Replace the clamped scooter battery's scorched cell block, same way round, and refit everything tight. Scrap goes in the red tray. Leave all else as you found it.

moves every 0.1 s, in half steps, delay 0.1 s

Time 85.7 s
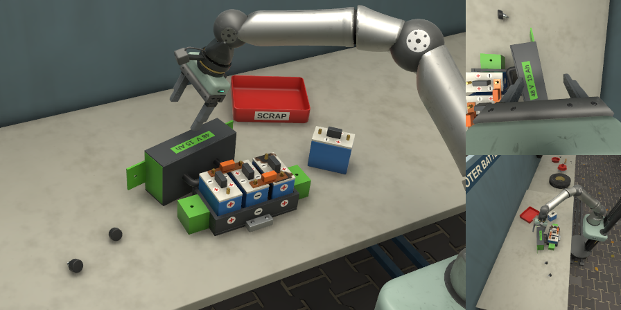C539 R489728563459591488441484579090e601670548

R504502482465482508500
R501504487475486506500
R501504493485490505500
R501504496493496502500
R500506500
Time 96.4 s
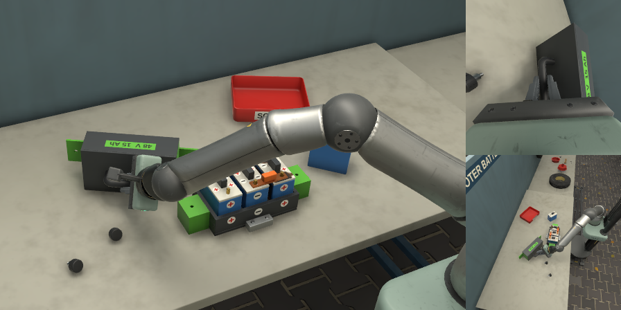C539 R459760540452561563502429571015e562674490

hold
R499486501499500501500
R500470500494500503500
R506450506485500505500
R513440512473500508500
R525442526468500511500
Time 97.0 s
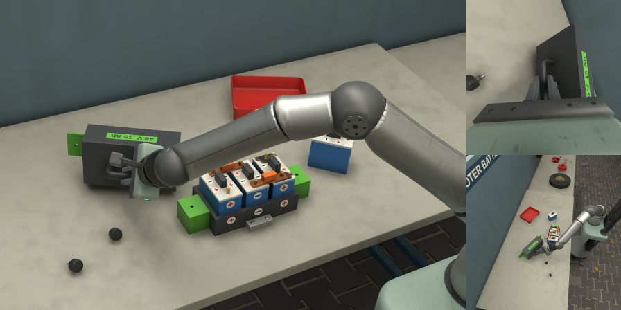C539 R460751541450567555505439579015e567667496

R537448536462502511500
R549458550456502511500
R558464561452502512500
R565472568448504511500e591488621
R569476572446504510500e593504620
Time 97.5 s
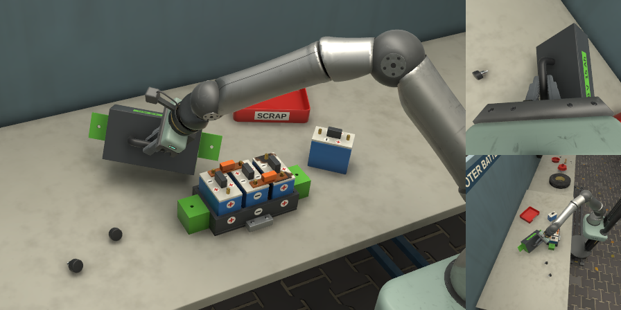C539 R474741555444579523512480597015e588658524

R571484574446504510500e596524623
R571484574444504510500e594544621
R574488574444504507500e588560610
R574490574444504507500e578570595
R572496572445502505500e564578581
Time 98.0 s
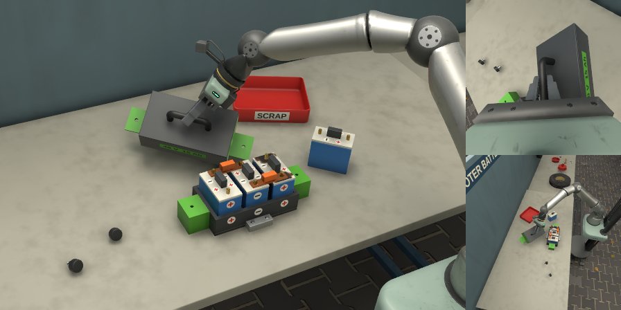C539 R494737575438577483515533593015e613670554

R569504569446502504500
R558518558452502501500
R542528543462502499500
R524532524472500501500
R513528510480500500500
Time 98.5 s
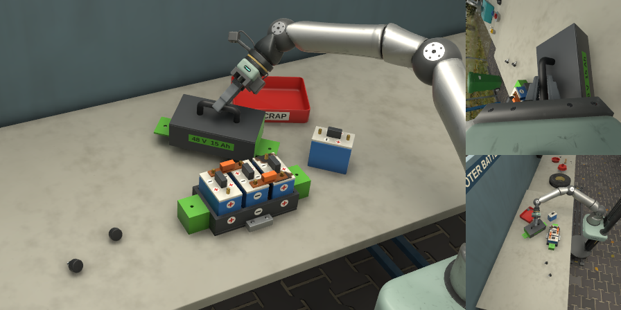C539 R508742589437563455516568572015e620690567

R503518503
R500508500497500500500
hold
R501502501
hold
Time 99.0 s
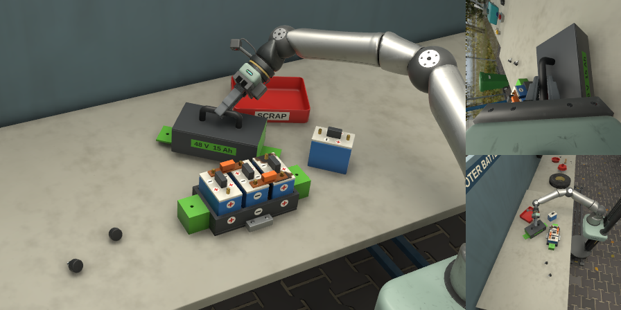C539 R508745589437561452516571569015e619693568

hold
R500506497
R500512497
R501514499
R500510500
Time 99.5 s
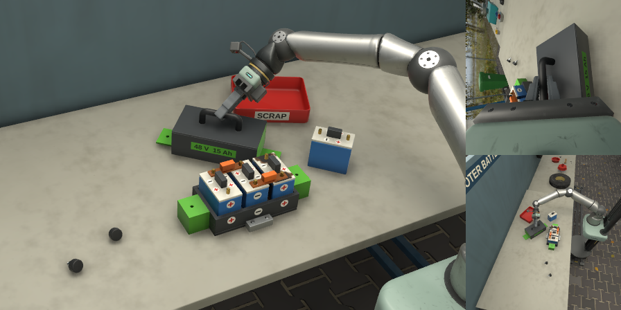C539 R508748589437561452516571569015e619694568

R500504500
hold
hold
R500500500500500500520
hold
hold
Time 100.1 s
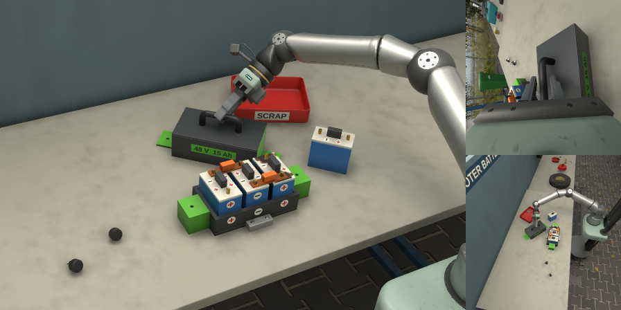C539 R508748589437561452516571569035e619694568

hold
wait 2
R503490511
R506476523
R508466524503502497500
R507462515505506491500
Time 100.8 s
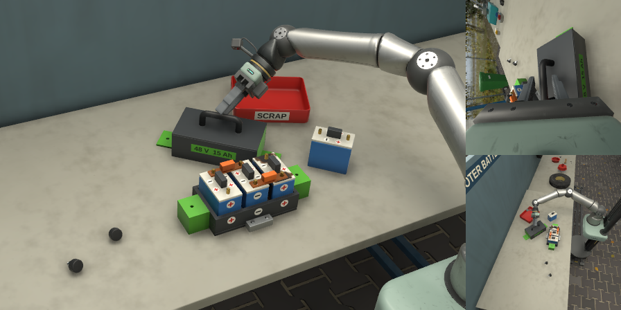C539 R509744593437562453517570569035e618693568

R511458500510510487500
R517458483514514483500
R528462460515518478500
R533470440518522476500
R538482420522528474500
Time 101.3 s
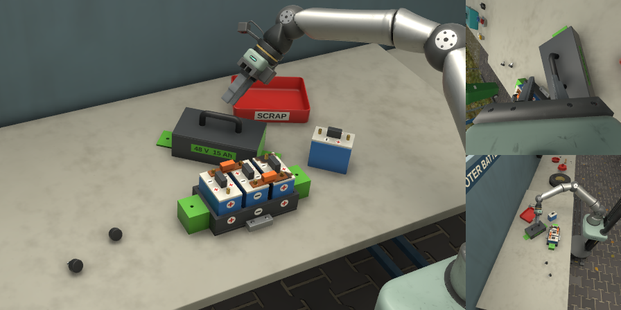C539 R515733585444577471539556573035e624669557

R542490404526530473500
R545498399529532473500
R546504397532536475500
R545506399531536480500e482414346
R545508402529534481500e483440356
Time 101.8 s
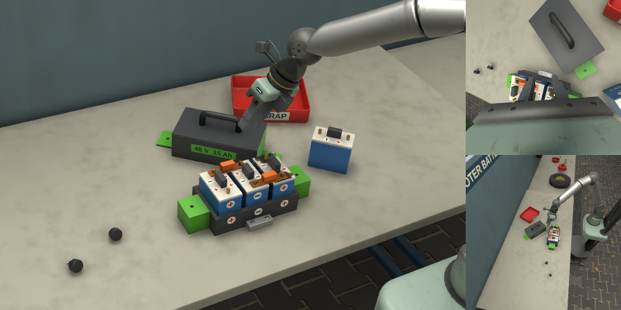C539 R527733557460591511572523566035e623637519

R542512410529532484500e485460374
R538514414529532487500e488476400
R528520436525526491500e486488439
R518524461518518495500
R508520483510510498500
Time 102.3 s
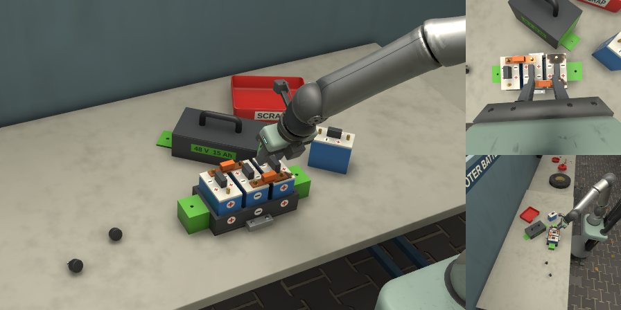C539 R536738538476588541588501548035e619631496

R501514493
R500508500500502500500
R500502500
hold
hold
R499512501
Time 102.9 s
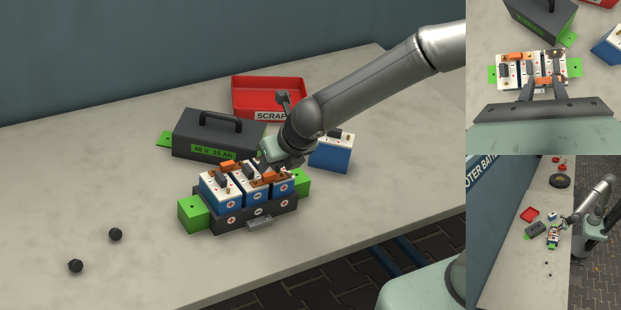C539 R536740537477587543589500546035e618631496

R499524501
R499528501
R500524500
R500518500
R500514500
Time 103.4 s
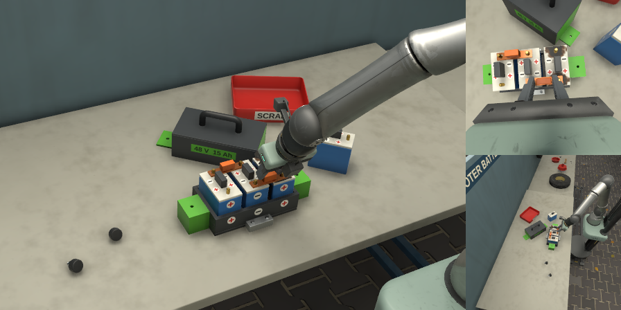C539 R536745538477587543589500546035e614633498

hold
hold
hold
R500500500500500500465
hold
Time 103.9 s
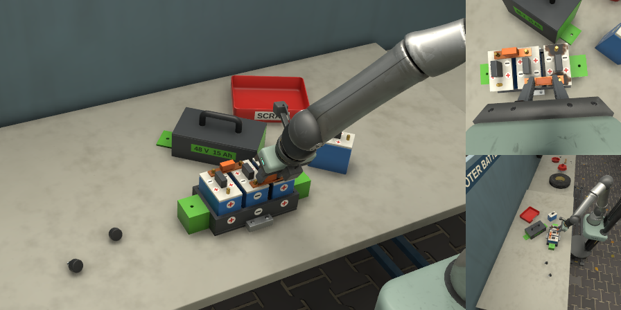C539 R536747538477587543589500546034e614633498

hold
hold
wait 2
R500484500
R499468501
R487456504
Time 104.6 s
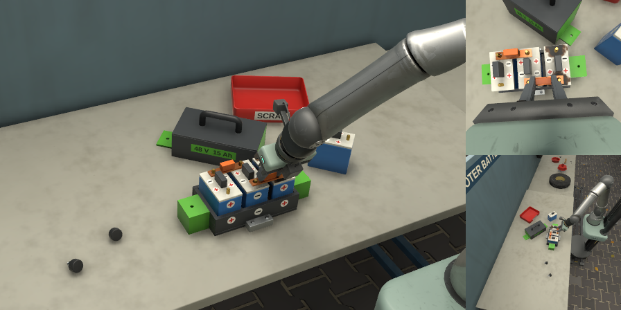C539 R536743538477587543589500546031e616632497

R472456512
R448466522
R426480534
R407496541
R396506544
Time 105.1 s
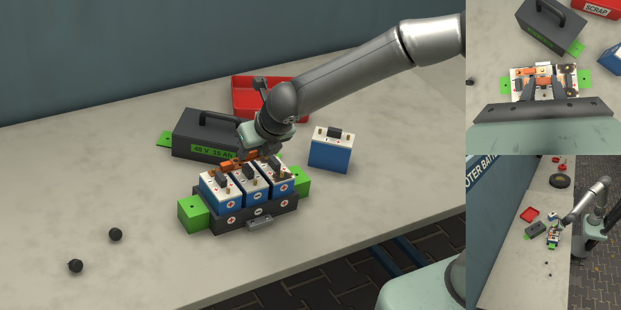C539 R520736545478588543589500546031e608636503

R392514546
R393520547
R395528546
R398536546
R406544540
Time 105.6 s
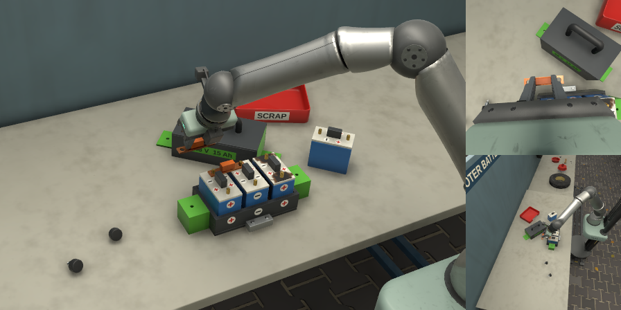C539 R491743558478588543589500546031e585655515

R417552534e431588528
R431560528e441586524
R447568524
R464572515
R478572509
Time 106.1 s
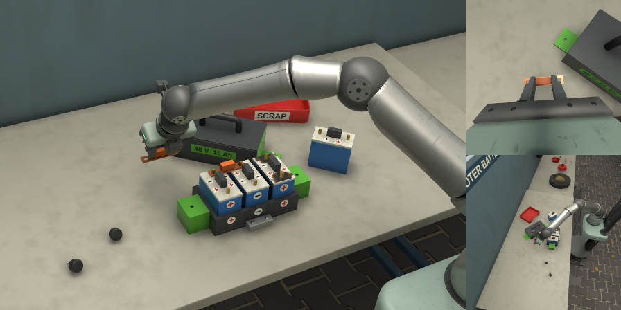C539 R474760565478588543589500546031e570677521

R489556503
R497538500
R500522500
R500514500
hold
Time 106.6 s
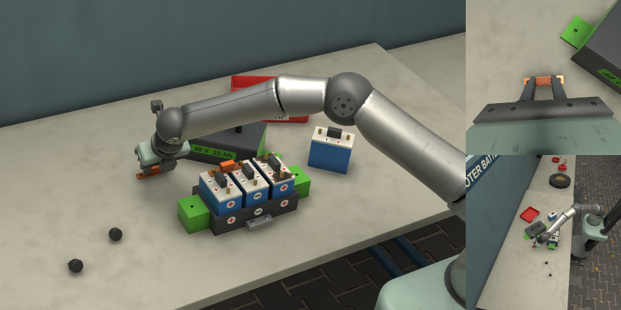C539 R472770566477587543589500546031e567683521

hold
R500500500500500500511
hold
hold
hold
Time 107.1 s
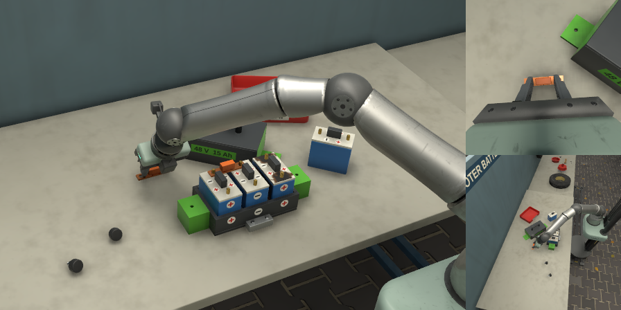C539 R472770566477587543589500546042e567683521

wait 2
R500484500
R503466500
R517452497
R532446492501500499500
R562442485503500500500
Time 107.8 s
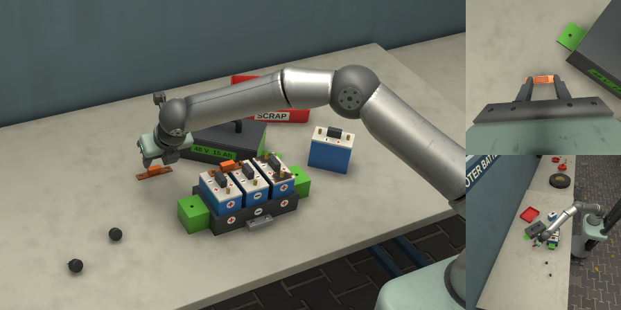C539 R476760565477587544589500546042e571675520

R587444479501500501497
R604446475501500501500e582398481
R608452474503500500500
R610454472
R611456474501502501497
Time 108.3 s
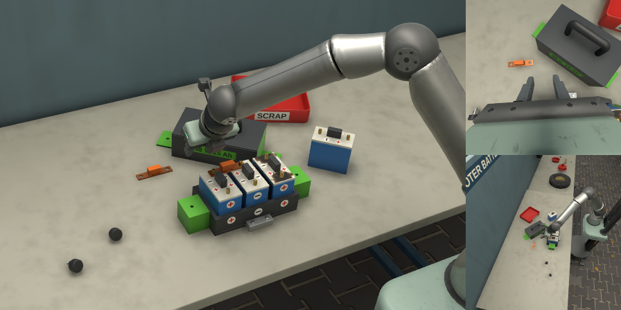C539 R503746558476586546588500547039e593648513

R613460475501502501500
R611462474503500500500
R608468474
R601478475501500499500
R576496482
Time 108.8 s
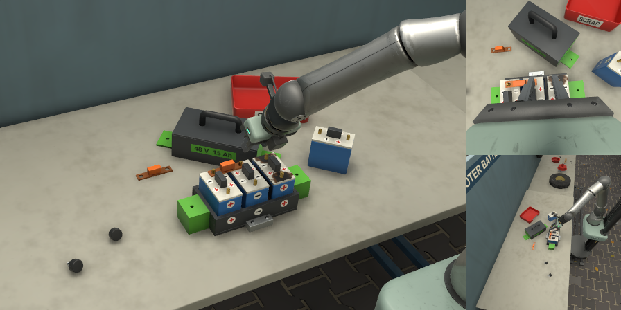C539 R534736551475584548589500547036e616632499

R545510488500500500500
R520514497
R506510500
hold
R499502499
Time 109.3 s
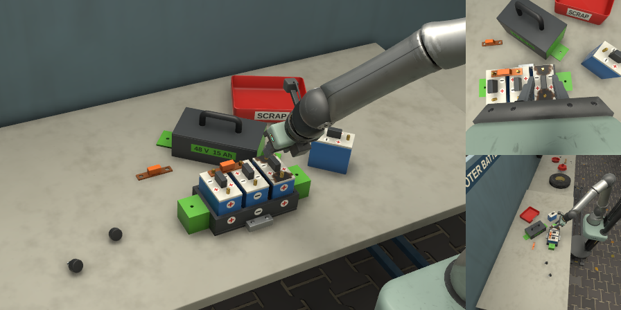C539 R540739549475584548589500547036e619631497

hold
hold
R499516501
R497530500
R497534500
R500530500
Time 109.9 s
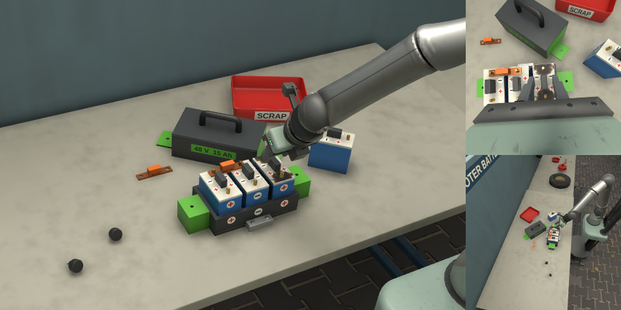C539 R539743549475584548588500547036e616632498

R501522499
R500514500
R500506500
R500502500
hold
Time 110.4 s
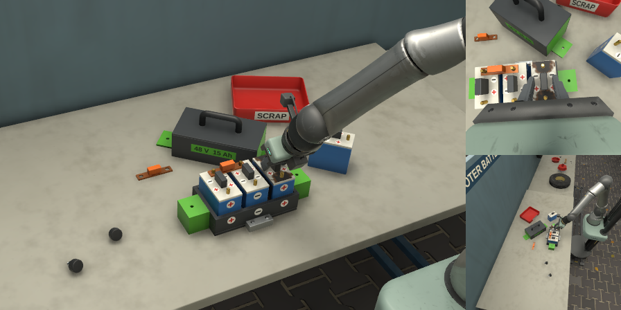C539 R539748549475584548589500547036e613633499

hold
R500500500500500500464
hold
hold
hold
hold
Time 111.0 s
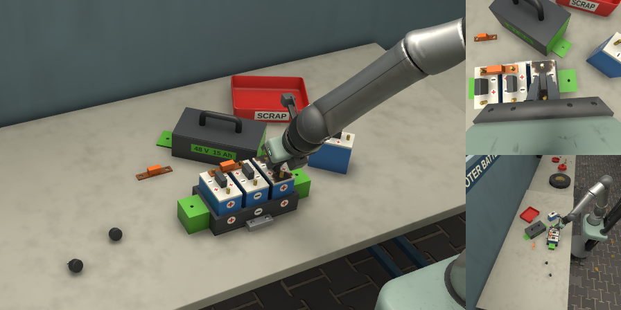C539 R539748549475584548589500546014e614633499

hold
R500486500
R500470500
R499454501
R500442500
R500440500
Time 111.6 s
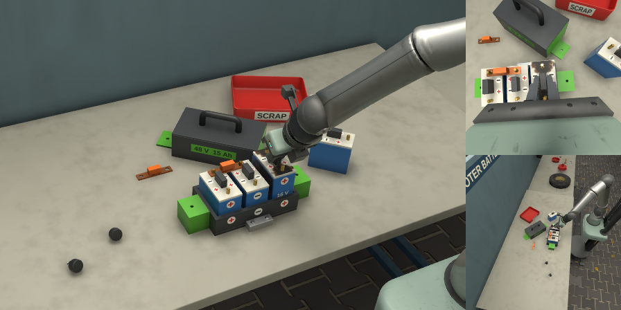C539 R539740549475585547589500547014e619631497

R502440507
R501446531
R503450558
R504460588
R506472606
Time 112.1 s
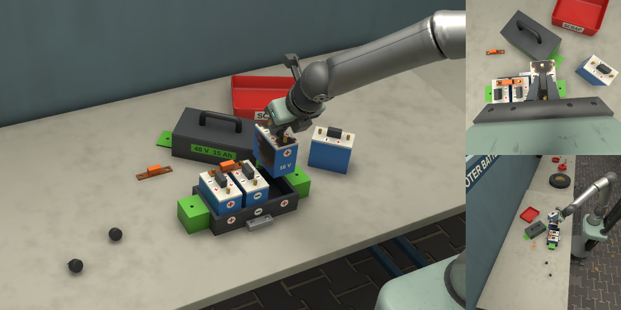C539 R540727561475585547588500547014e623630498

R506484617
R506492617e484520565
R505496619e487524571
R506498617501502501500e487530571
R506500617
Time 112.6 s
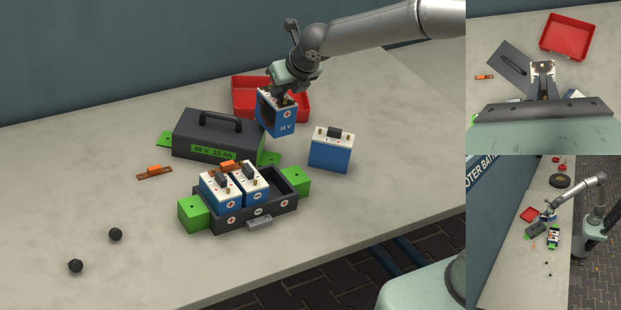C539 R541726595475584547589500546014e619636516

R506500617
R505500619
R505502616
R505510613
R503516606
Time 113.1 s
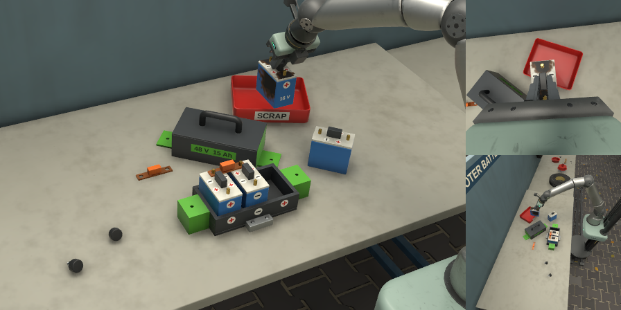C539 R543729627475585547589500546014e617650537

R501520576
R501522545
R499514516
R497504503
R499496496
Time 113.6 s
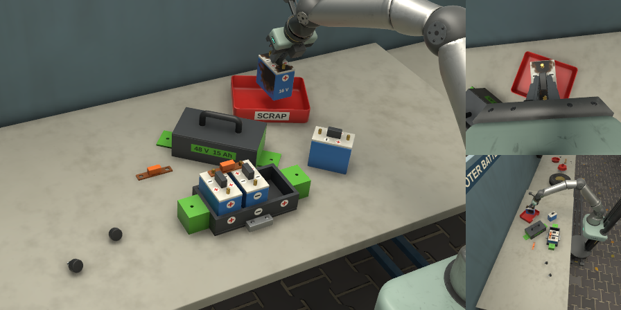C539 R544735640475584548589500546014e615659546

hold
R500494497
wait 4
R500492497
hold
hold
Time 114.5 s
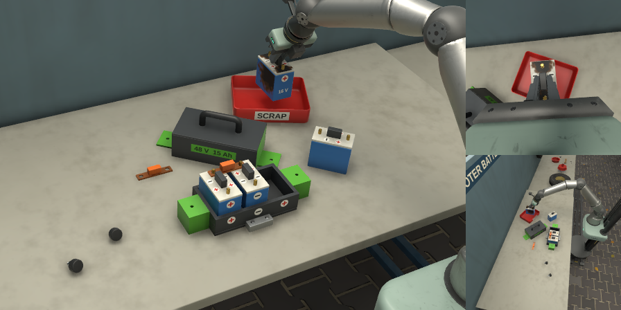C539 R543735639475584548589500546014e615659546

hold
R501510499
R501526499500502500500
R501540499
R500544497
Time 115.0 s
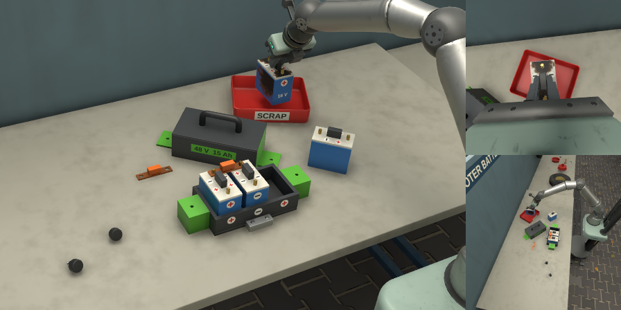C539 R543741639476584548589500545014e613660547

R503538497
R501524499
R501512499
R501506499e503504506
R501500499
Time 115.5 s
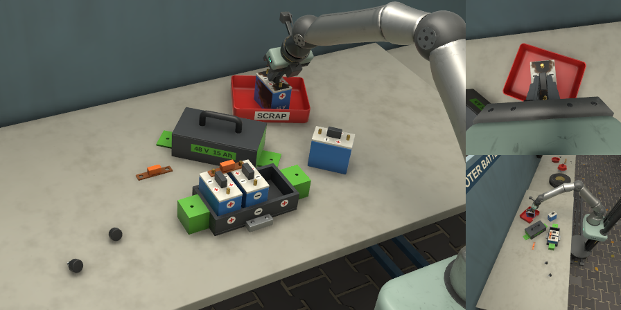C539 R543749639476584548589500545014e612663549

hold
hold
R500502500500500500526
hold
hold
R501502499
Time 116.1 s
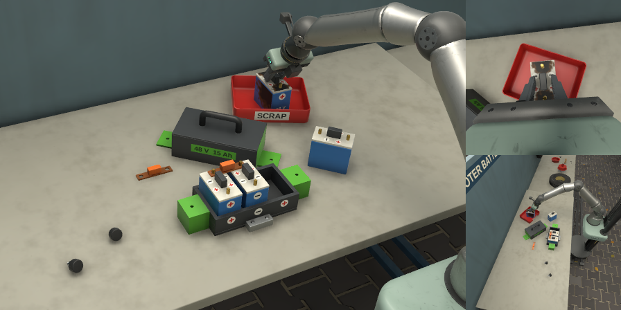C539 R543749640475584548589500545040e613663549

hold
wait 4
R500502500
hold
hold
hold
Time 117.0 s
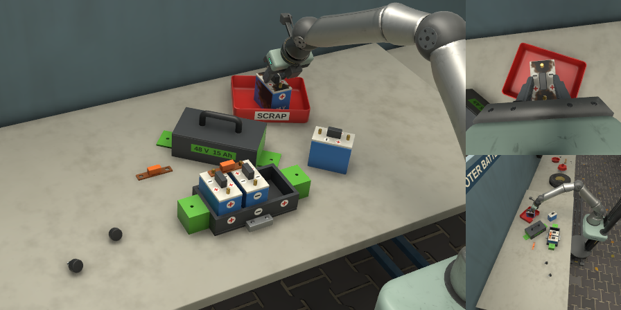C539 R543749639476584548589500545040e612663549

R500484500
R501468499
R504458493499496499500
R510458484497490497500
R525462460497480497500
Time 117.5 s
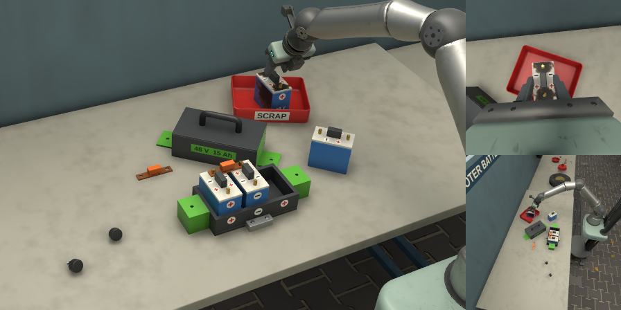C539 R544741638475585546588500548040e616660547

R540472433496472496500
R551480413494464494500
R555488403494460494500
R560492397496458496500
R559496396496458499500e593462461
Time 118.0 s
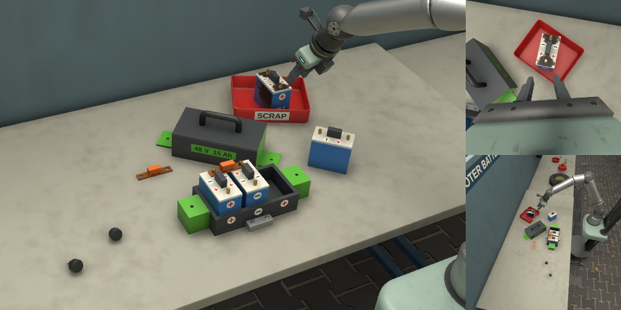C539 R558735614465588533567498575040e636645537

R559500396497458500500e594472463
R560502397497458500500
R556508401499460501500
R549516414500464503500
R536524440499472504500
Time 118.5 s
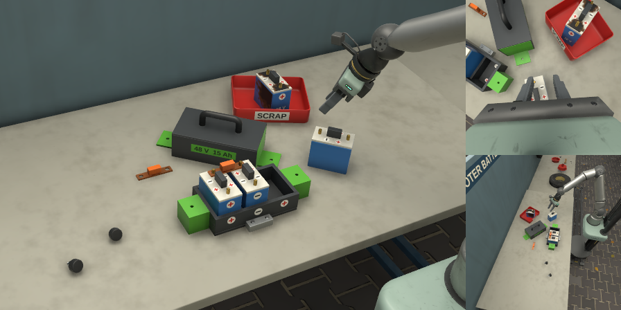C539 R574737587455587518535499594040e659639526

R519526466497482503500
R507520484499490501500
R503510494
R501504499
hold
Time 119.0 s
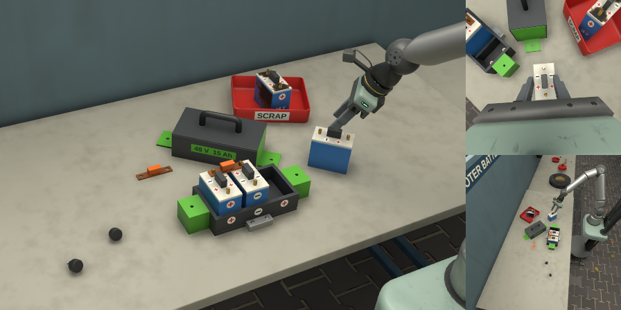C539 R576741582452587513526500597040e665642528

hold
hold
R500516503
R500530503
R499532501
R500528500
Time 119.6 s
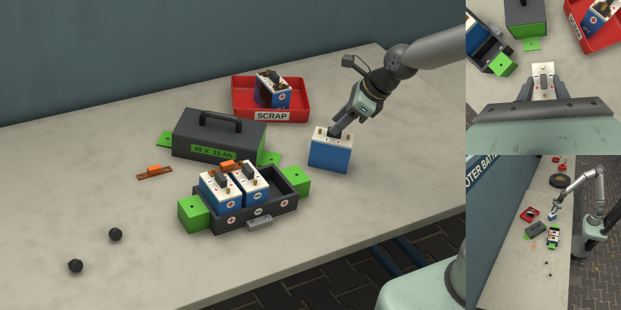C539 R576746583452587513526500597040e664643531

R500522500
R501514501
R500506500
hold
hold
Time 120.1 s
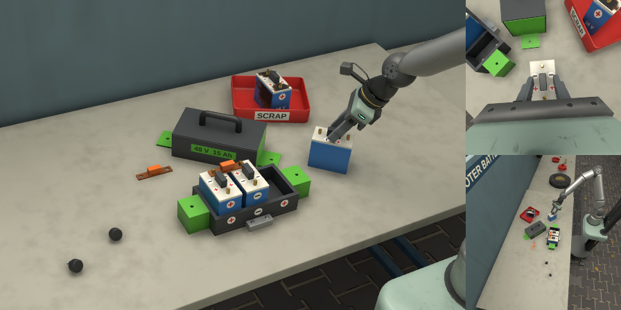C539 R576750583452587513526500597040e663644533

R500500500499502499460
hold
R500500500500500500500
hold
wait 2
R500482500500504500500
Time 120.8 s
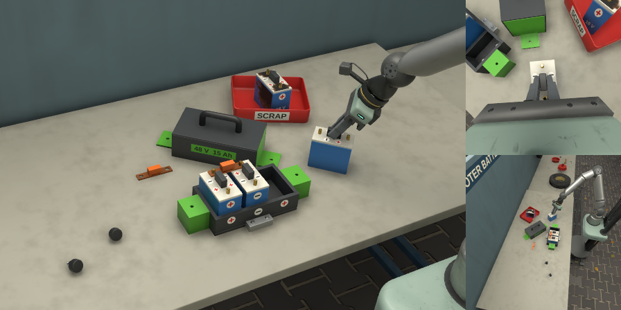C539 R576750583453587513527500596014e662644533

R497464497500508500500
R484448488501516499500
R474438475501524499500
R455442457501532499500
R445452444501536499500
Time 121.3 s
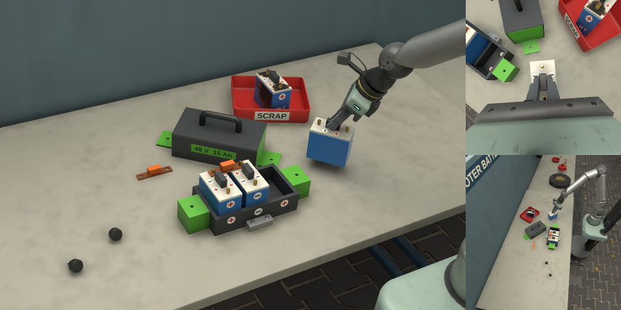C539 R572739579457588520541500591014e652634517

R434464439503538500500e426470421
R434470436501538501500e442482439
R435476438501536504500e452490451
R437480439503536506500e458496463
R438484440504534507500
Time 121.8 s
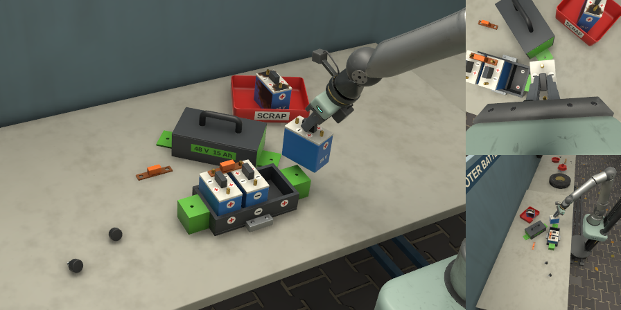C539 R554731562467587535570498571014e636629500

R439492442504532507500
R441502443504532507500
R457512458503526506500
R478516476501516504500
R496514493500508503500
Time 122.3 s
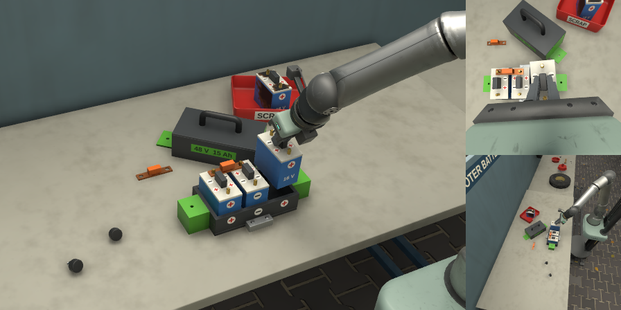C539 R540733549474584547587499549014e626630502

R500508497
R501500499
hold
hold
hold
R501498499
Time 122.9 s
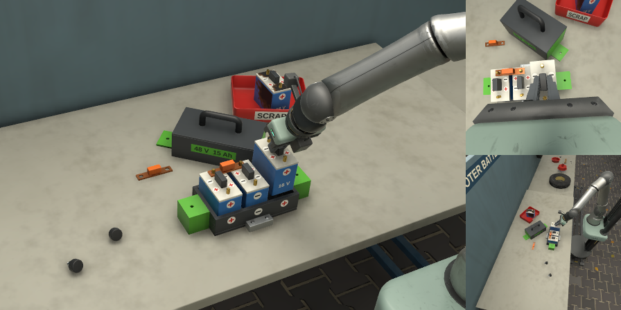C539 R540735548475584547588500547014e625631503

R500502497
R500504497
R500504497
R503502497
R506500497
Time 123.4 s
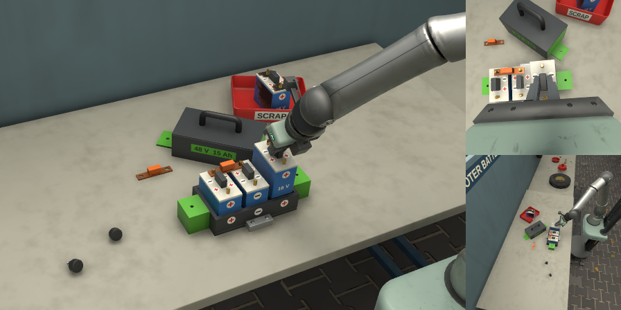C539 R540737548475584547588500547014e624631504

R506500497499502499500
R503504500497500497500
R501506501496500496500
R500506503493500496500
R500506503494500497500
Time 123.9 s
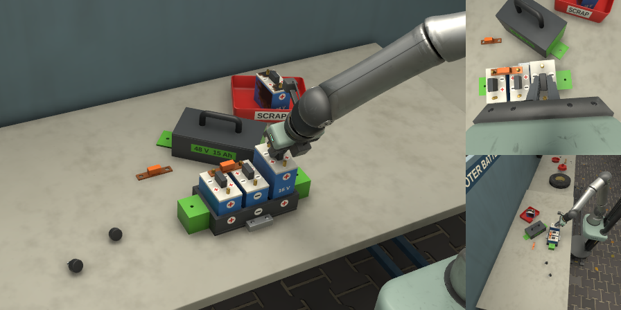C539 R540739549477586545589500547014e623632506

R499506501496500499500
R499504499
R500506497
R500506497
R501506499
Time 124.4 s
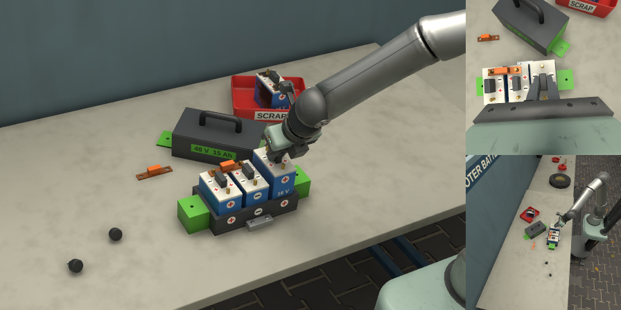C539 R539742549477587544589500547014e621633509

R501506499
R501506499
R501506499
R501506499
R500506497
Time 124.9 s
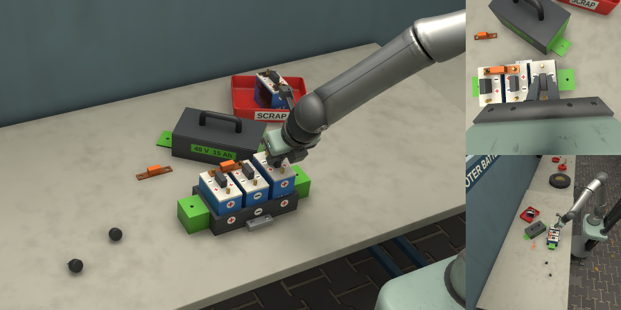C539 R540745549477587543589500546014e620634510

R500506497
R501506499
R501504499
R501500499
R501498499
